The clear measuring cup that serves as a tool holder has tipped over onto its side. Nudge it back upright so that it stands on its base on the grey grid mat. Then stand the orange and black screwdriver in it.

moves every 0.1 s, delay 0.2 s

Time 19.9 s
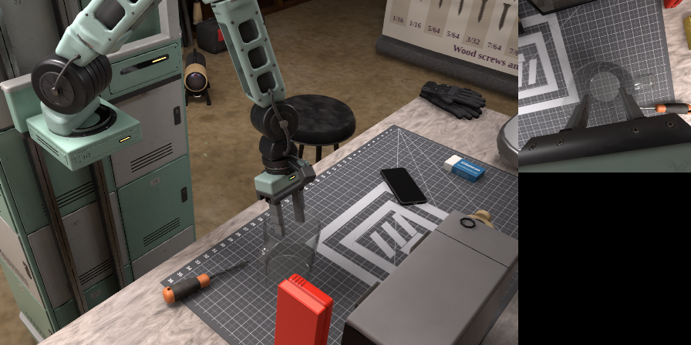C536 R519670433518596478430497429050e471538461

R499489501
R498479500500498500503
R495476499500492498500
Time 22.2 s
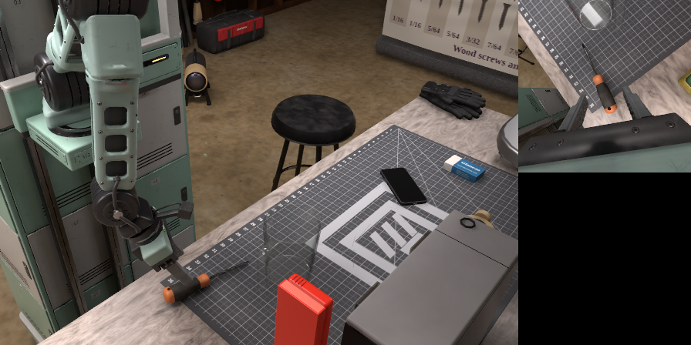C536 R464684416541590518538501407064e448547416

R495511500500491499500
R499505501
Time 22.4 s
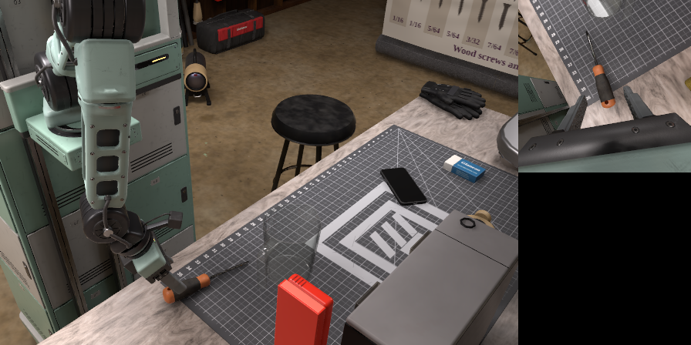C536 R460689415540589523548501412066e448552410

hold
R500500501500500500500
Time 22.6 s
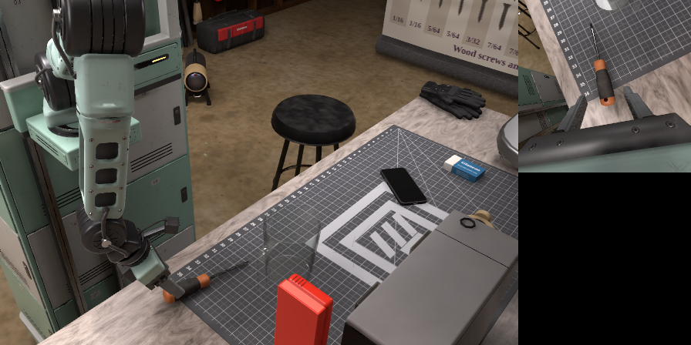C536 R459691415539588525554500416066e448555408

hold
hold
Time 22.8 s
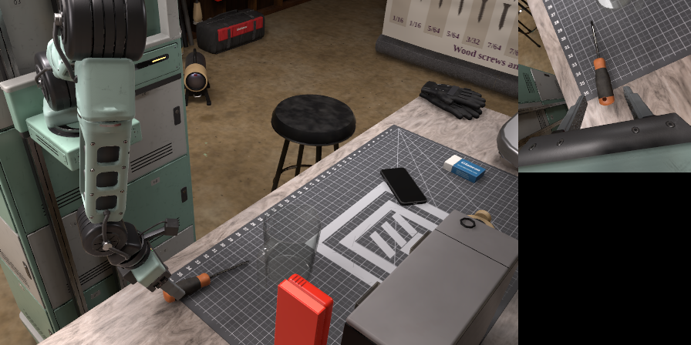C536 R459692415539588526555500417066e449556408

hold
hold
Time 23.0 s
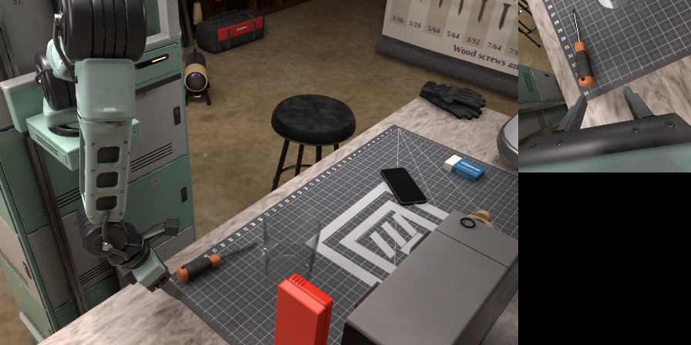C536 R459692415539588526555500417066e449556408

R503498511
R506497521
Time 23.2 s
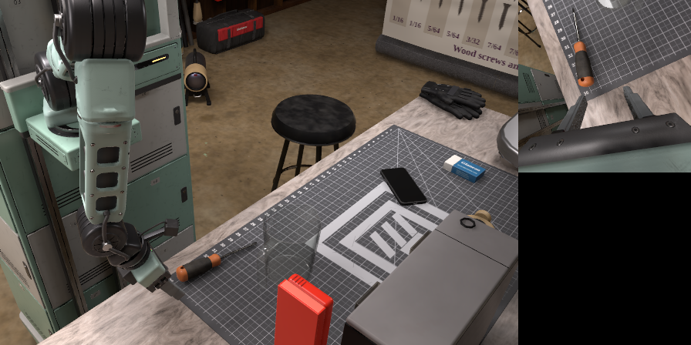C536 R459692415539588526555500417066e449556408

R511497532
R512498535
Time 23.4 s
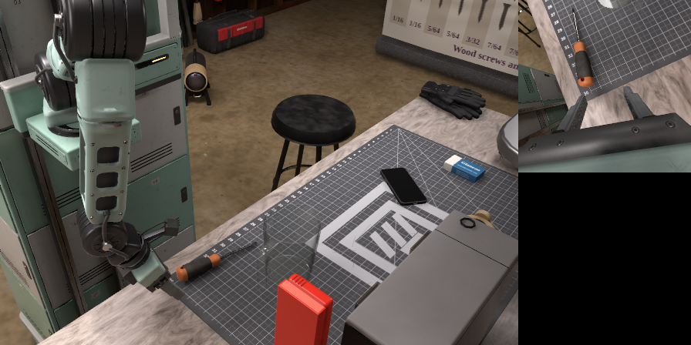C536 R460692417539588526555500417066e450555409

R511504530
R508511521
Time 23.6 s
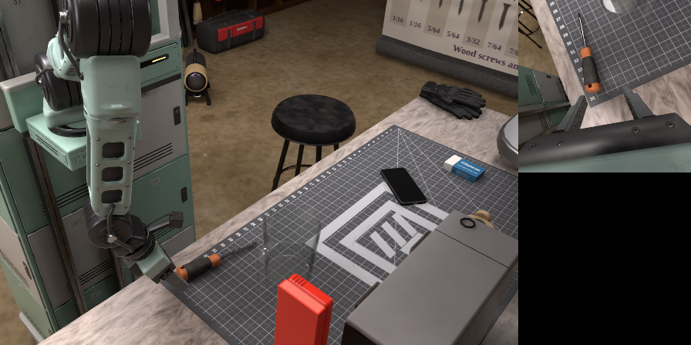C536 R462691423539588526555500417066e452555411

R506519512
R505521507
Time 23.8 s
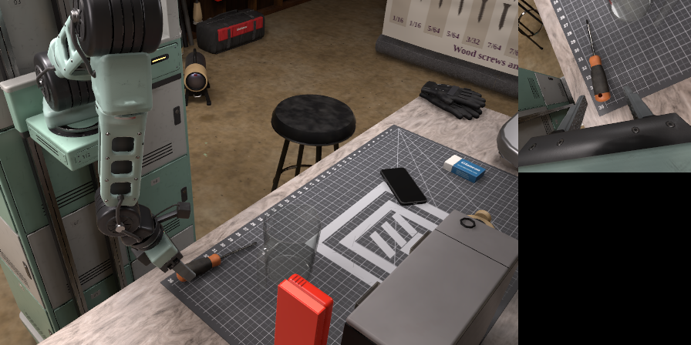C536 R464692427539588526555500417066e454555411

R504520504
R503515503500500500460
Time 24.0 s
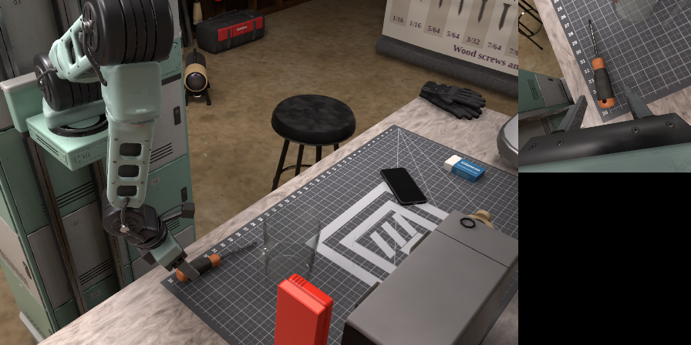C536 R465695429539588526555500416066e457559411

R502509503500500500460
R501504502500500500460
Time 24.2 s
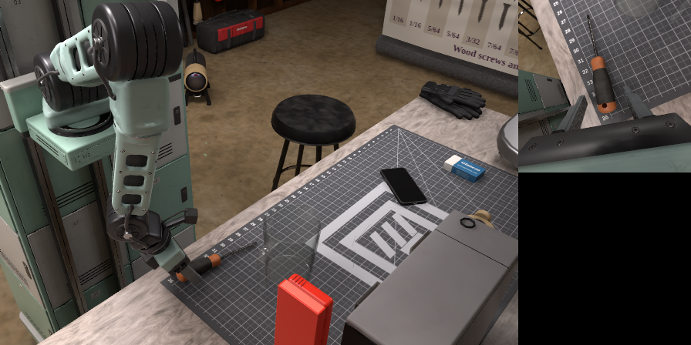C536 R466700430539588526555500417066e460565409

hold
R500499501500500500460
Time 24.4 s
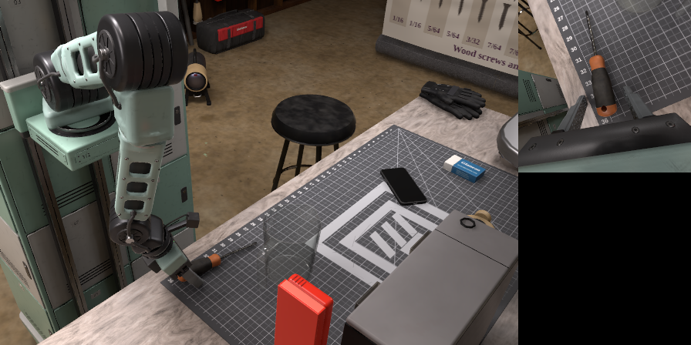C536 R467702431539588526555500417058e461567409

R499499501499500500490
R500499501499500500490
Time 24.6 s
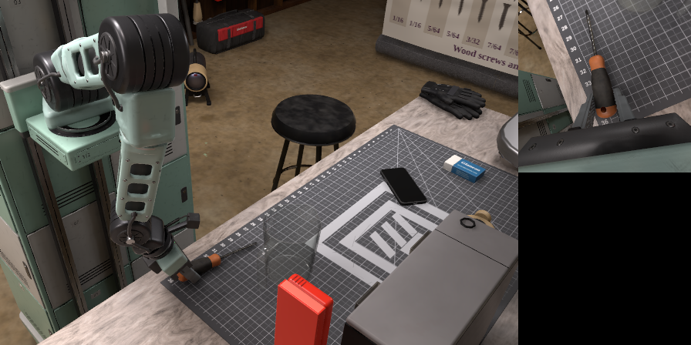C536 R467702431539588526555501417033e461567408

R499499501500500500490
hold
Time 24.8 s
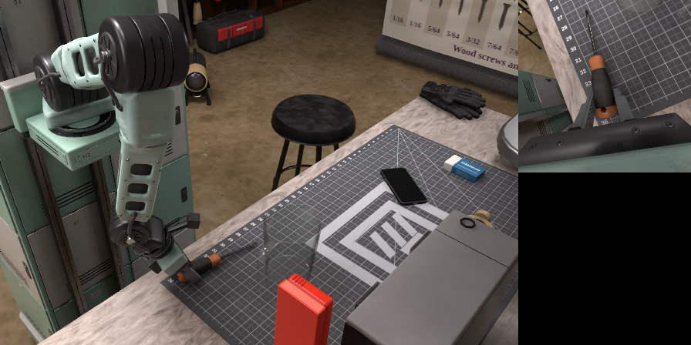C536 R467702431539588526555500417033e461567409

hold
hold
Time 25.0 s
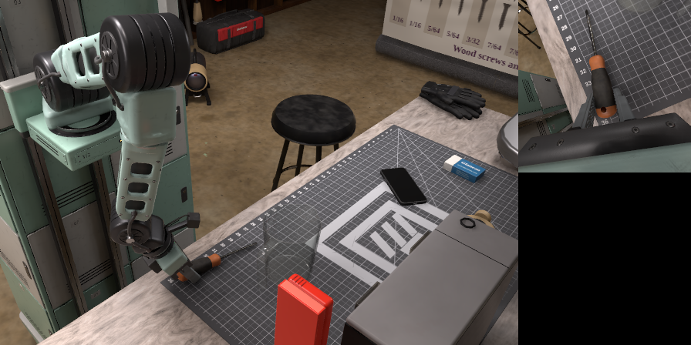C536 R467702431539588526555500417033e461567409

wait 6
R500499502
hold
hold
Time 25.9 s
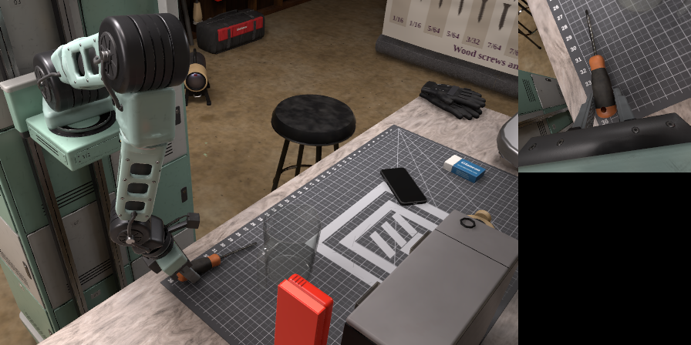C536 R467702431539588526555500417033e461567409

hold
R502489500497497501500
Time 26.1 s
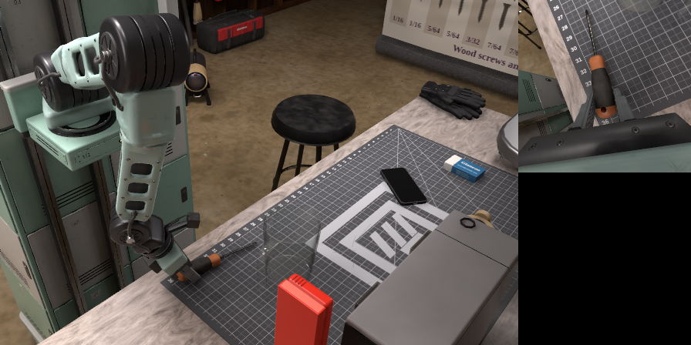C536 R467702431539588526555500417033e461567409

R504478499494493502500e503471522
R509463497491489503500e500453537
R513456496489487504500e493445545
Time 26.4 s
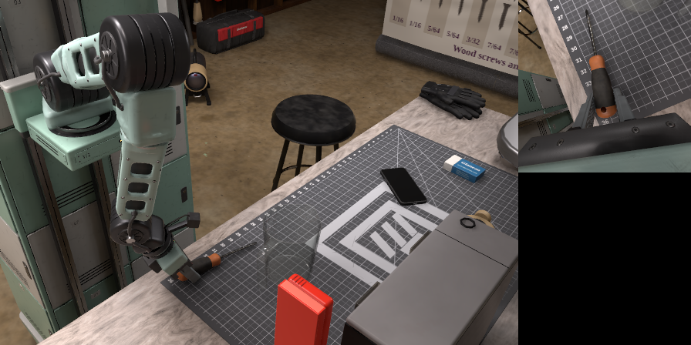C536 R467701431538589526556500417033e461566410

R519450496488486505500
R523450496488486506500
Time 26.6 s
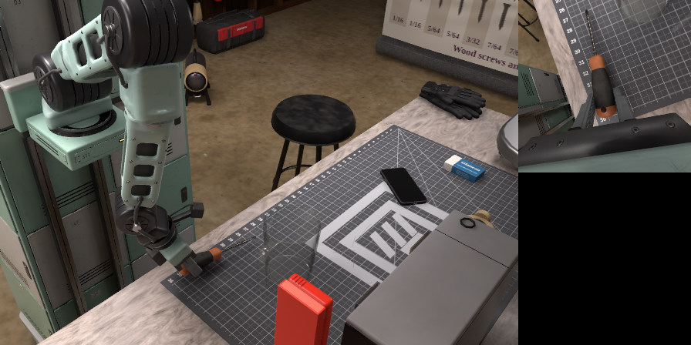C536 R468695430535591523561497421033e462557416

R525451494488486506500e482453552
R526452493488486505500e493462561
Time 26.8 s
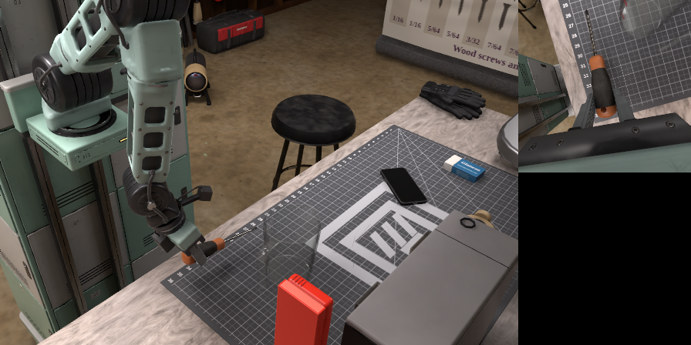C536 R473683429528594518570492429033e457541430

R526452495488486505500e499471568
R528451495488486505500
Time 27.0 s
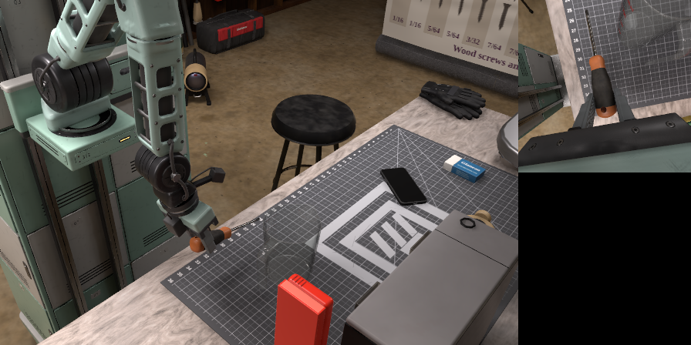C536 R476676428524596514576491435033e455536435

R529450494488486506500
R529450494488486506500
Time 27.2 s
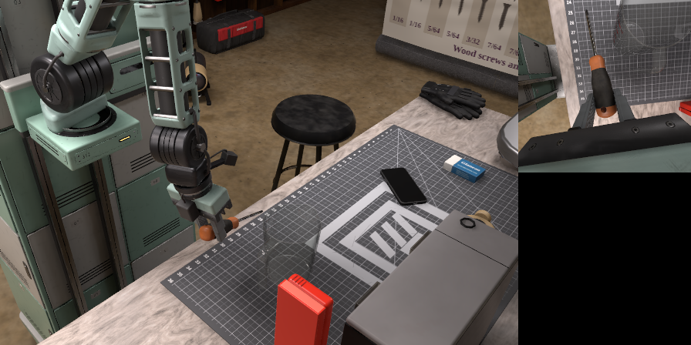C536 R481667426520598508582488444033e455530448

R529453493487486506500
R529456492486486506500e502498546
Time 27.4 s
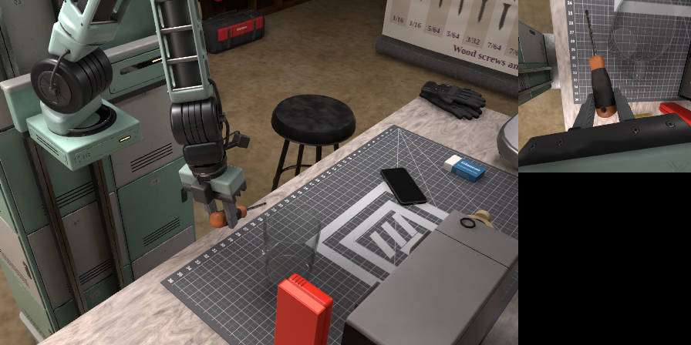C536 R488655424515599501588487455033e454525466

R529461490485486506500e510505547
R529465490485487506500e515511546
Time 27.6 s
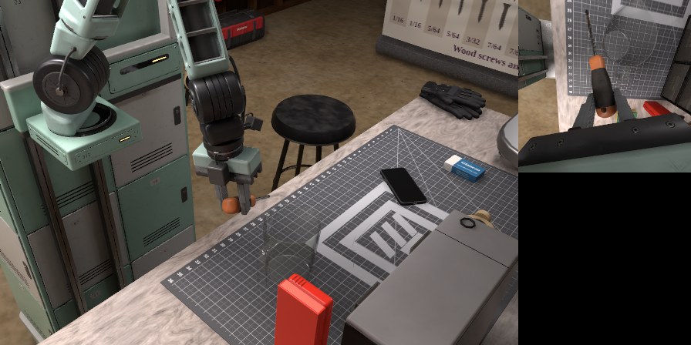C536 R494646423511599493593487464033e453524474

R529469489485487506500e518516543
R529473488485488506500e522521541
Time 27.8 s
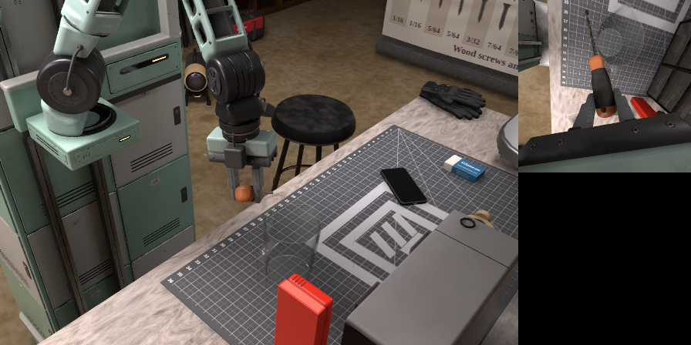C536 R500639421508598485596488474033e456526483

R529478487484488506500e526526539
R529482486484489505500e527529536
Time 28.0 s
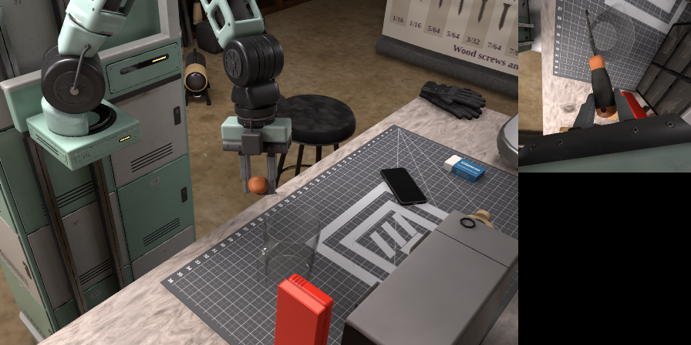C536 R505633418505597476598491484033e460530491

R528485486484489505500e526531532
R525488487486490504500e524530527
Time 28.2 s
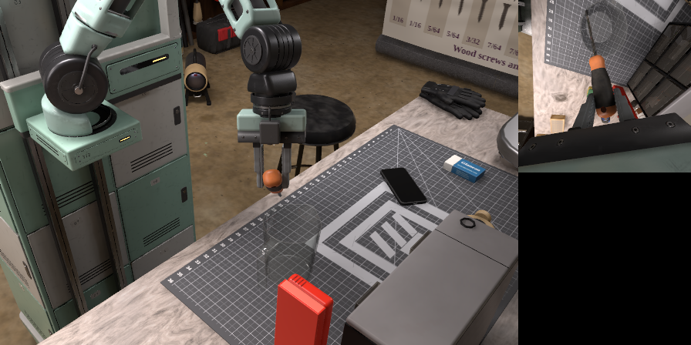C536 R509630416504595469599493490033e463532494

R519491490489492503500e518525520
R513494493492495502500e513519514
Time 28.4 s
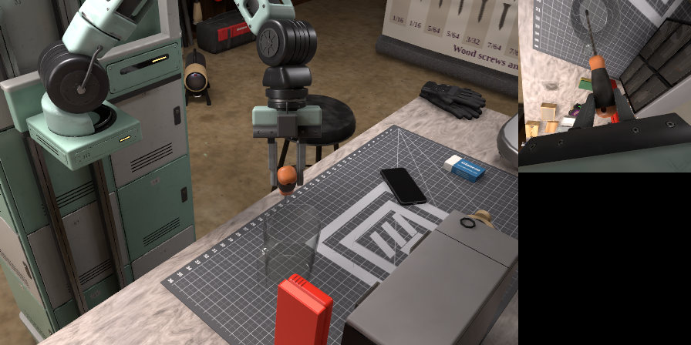C536 R516627413503590457600496500033e470541503

R507496496495497501500
hold
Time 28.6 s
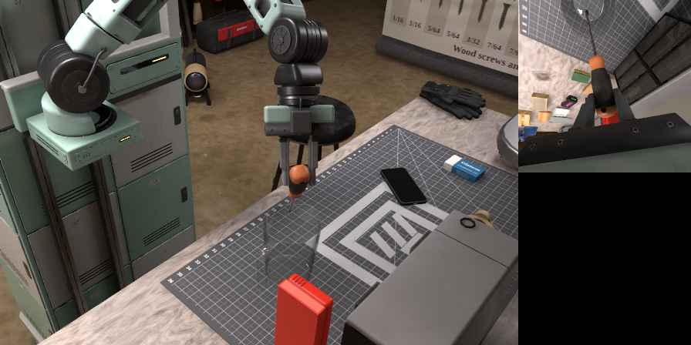C536 R519626411503588452600498504033e472543505

hold
hold
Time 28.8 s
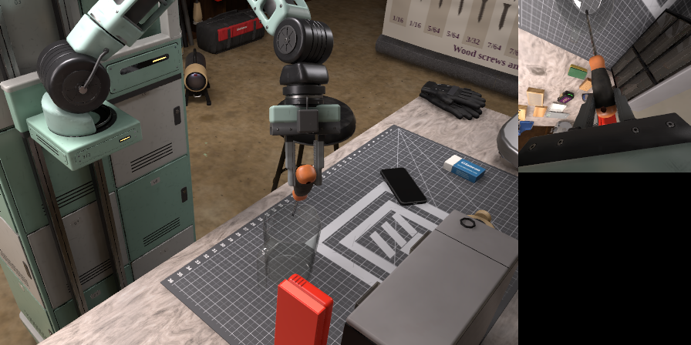C536 R521625410504586449600500506033e474546507

hold
hold
hold
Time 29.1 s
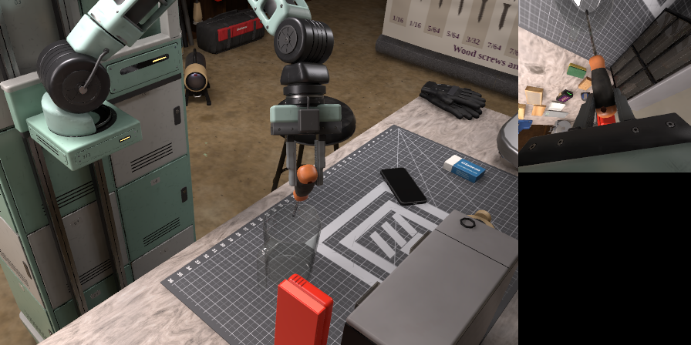C536 R521625410504586448600499507033e474546507

R498500500
hold
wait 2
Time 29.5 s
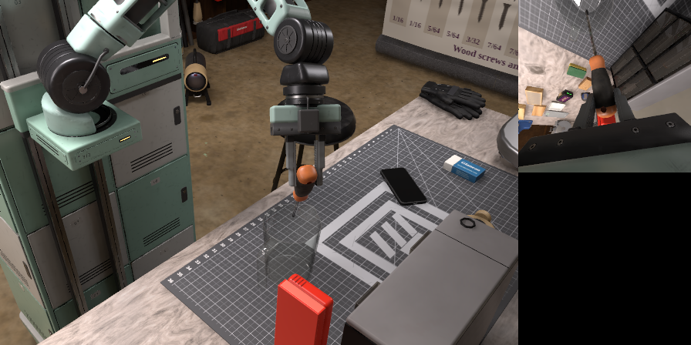C536 R521625410504586448600500507033e474546507

R499509505499500500500e505510509
R499521509497500500500e511522519
R499535513494500500500e516537530
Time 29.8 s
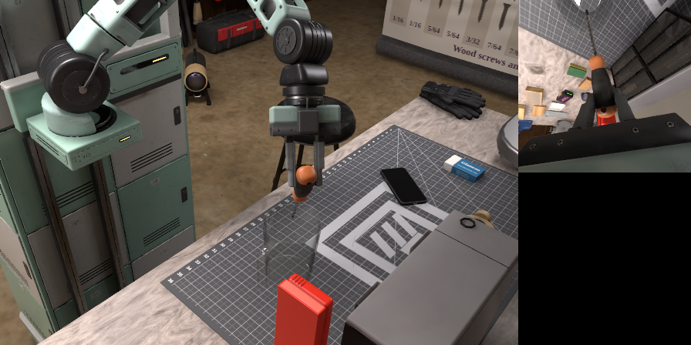C536 R521625410504586448600499507033e474547507

R499542515493500500500e515540530
R498546516493500500500e512539527
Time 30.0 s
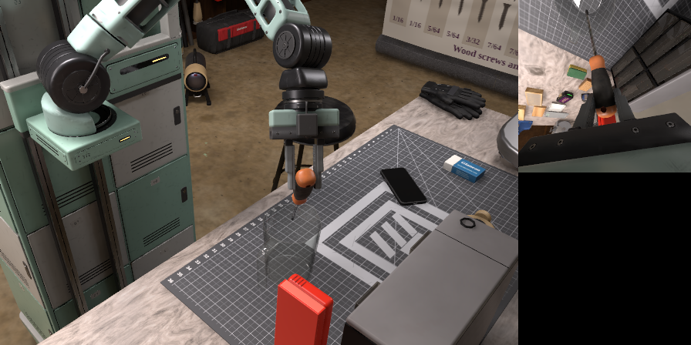C536 R521630411504584446600500507033e477553513

R498546516493500500500e509535522
R498544513494500500500
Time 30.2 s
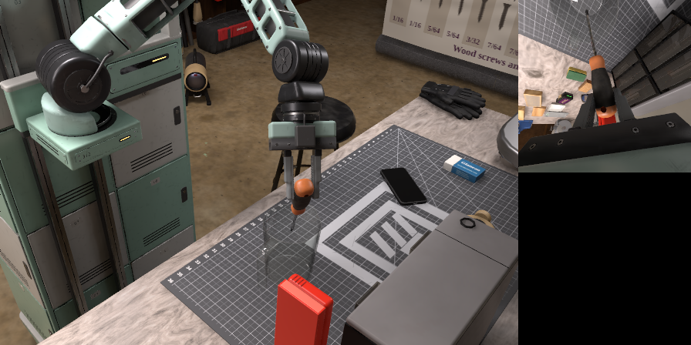C536 R521637414504582443600500506033e479557516

R498539511495500500500
R498530508497500499500
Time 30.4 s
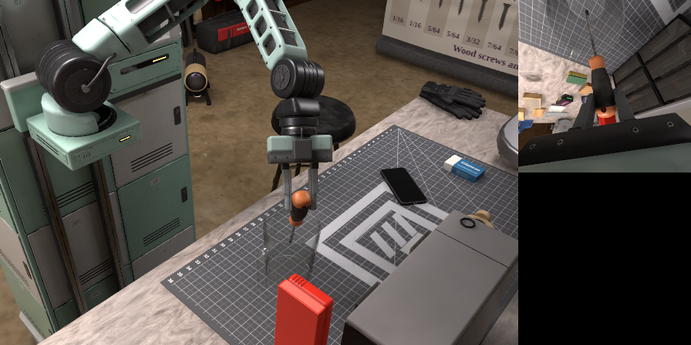C536 R521646416504580439600500506033e481564520

R498523507497500499500
R499516505
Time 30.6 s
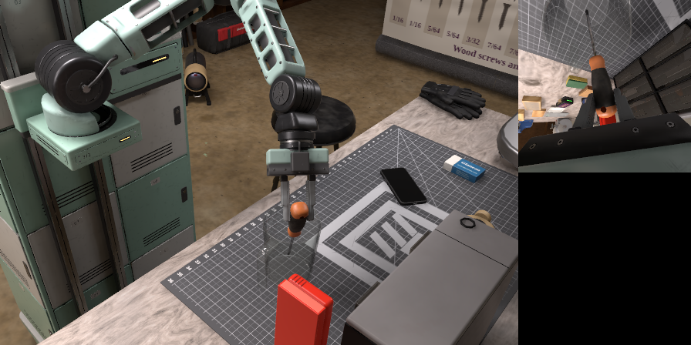C536 R520654418504577437600501506033e482570523

R500513504498500500500
R500507502
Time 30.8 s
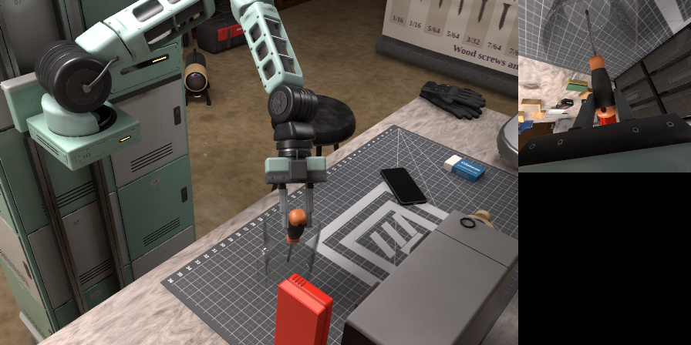C536 R520660420504576435600500506033e483576525

hold
hold
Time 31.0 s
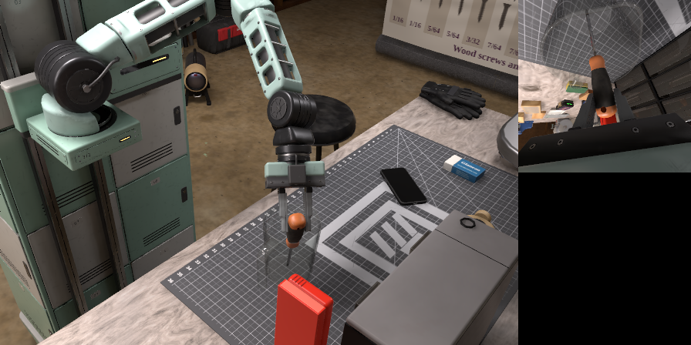C536 R520662420504575434600500506033e484578526

R499500501501500500527
hold
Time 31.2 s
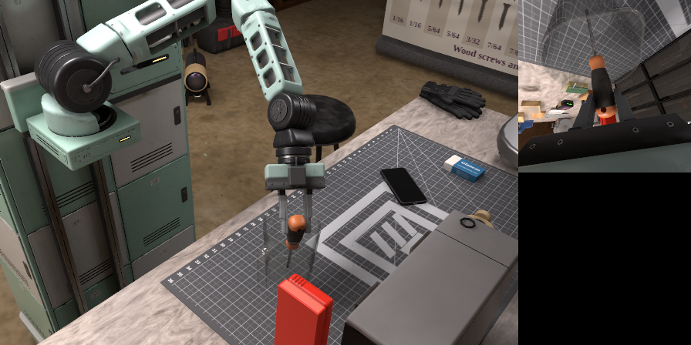C536 R520662420504575434600500506033e484578526

hold
hold
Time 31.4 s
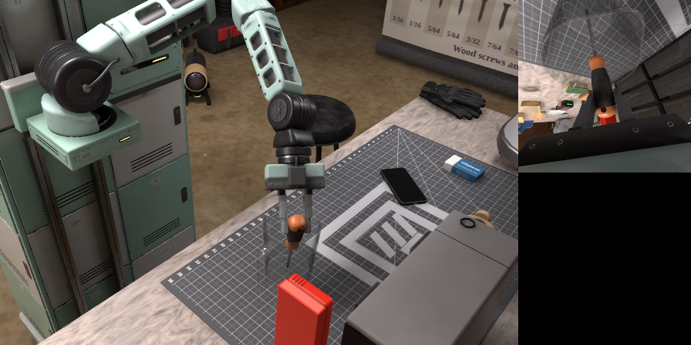C536 R520662421504575434600500506033e484577526

hold
hold
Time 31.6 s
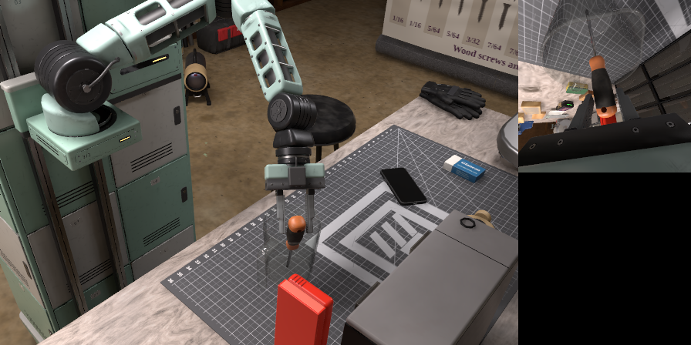C536 R520663421504575434600500506060e484577526

R499497501
R499491507
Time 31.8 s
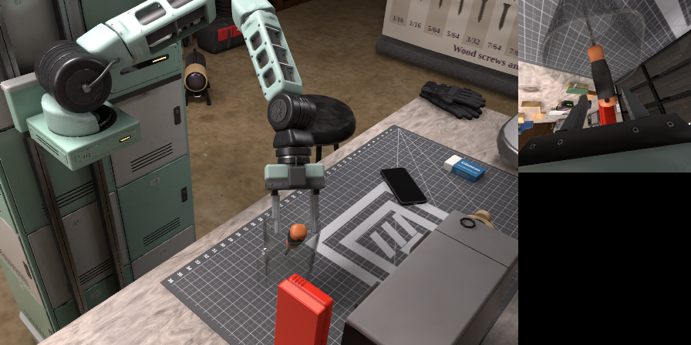C536 R520663421504575434600500506060e484577526

R499483514499500500507
R498472520
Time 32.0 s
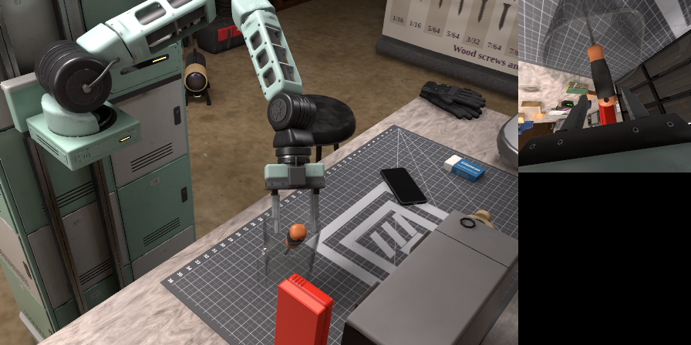C536 R520662421504575434600500506060e483577527

R498463521500500500523e478487521
R498455519e476481517
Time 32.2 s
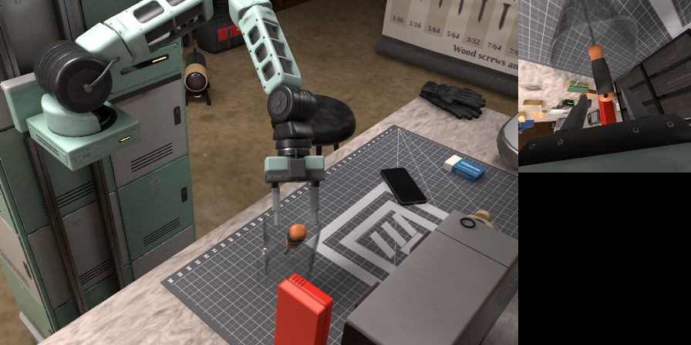C536 R520658424504575434600500506060e482576528

R498455514
R498469508e488499512
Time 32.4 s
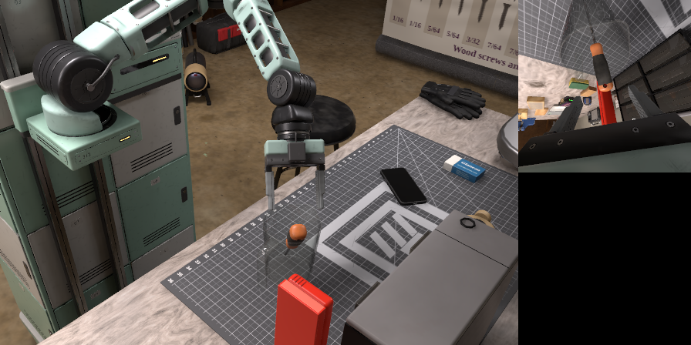C536 R520651428504575434600500506083e477574533

R499485503e498517512
Re504530513
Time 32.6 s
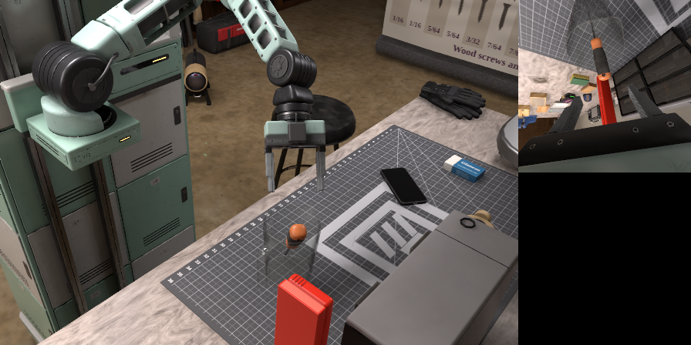C536 R520642430504575434600500506083e473571536

Re505533511
Re505535510
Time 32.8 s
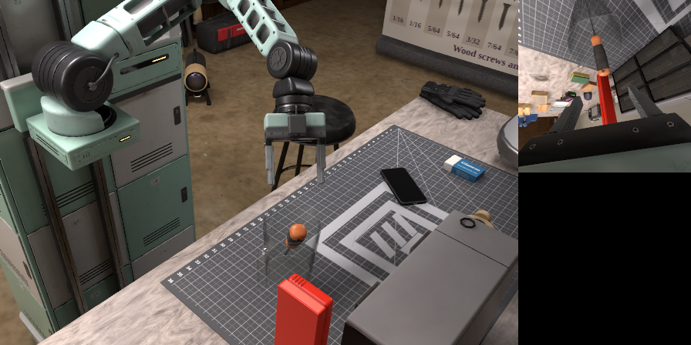C536 R520641431504575434600500506083e473576539

Re505537509
Re505539508
